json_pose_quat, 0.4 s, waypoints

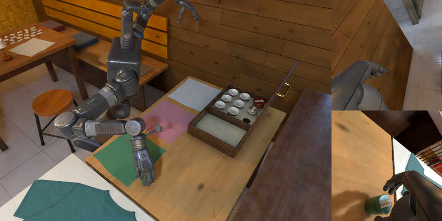R 133 -614 55, -16 -7 -98, 42 -91 0, 53, tips 15 13 125, 24 81 125, 7 82 125, -10 40 67, -21 39 60. L 417 319 353, 0 0 -100, -100 0 0, 96, tips 15 12 123, 21 -106 124, 4 -106 125, -13 -107 122, -28 -104 102. Base. Camera 210 -1150 899, 2 75 -67, 100 -5 -2
{"right": {"position": [0.133, -0.614, 0.055], "rotation": [0.017, 0.973, 0.212, -0.087], "gripper": 0.053, "thumb": [0.015, 0.013, 0.125], "index": [0.024, 0.081, 0.125], "middle": [0.007, 0.082, 0.125], "ring": [-0.010, 0.040, 0.067], "little": [-0.021, 0.039, 0.060]}, "left": {"position": [0.417, 0.319, 0.353], "rotation": [0.000, -0.708, 0.707, -0.002], "gripper": 0.096, "thumb": [0.015, 0.012, 0.123], "index": [0.021, -0.106, 0.124], "middle": [0.004, -0.106, 0.125], "ring": [-0.013, -0.107, 0.122], "little": [-0.028, -0.104, 0.102]}, "base": [0.000, 0.000, 0.000]}

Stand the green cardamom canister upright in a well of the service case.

{"right": {"position": [0.132, -0.613, 0.049], "gripper": 0.050, "thumb": [0.015, 0.015, 0.125], "index": [0.024, 0.078, 0.125], "middle": [0.006, 0.078, 0.125], "ring": [-0.011, 0.040, 0.066], "little": [-0.021, 0.039, 0.059]}, "left": {"position": [0.417, 0.319, 0.352], "rotation": [-0.001, -0.708, 0.707, -0.001]}}
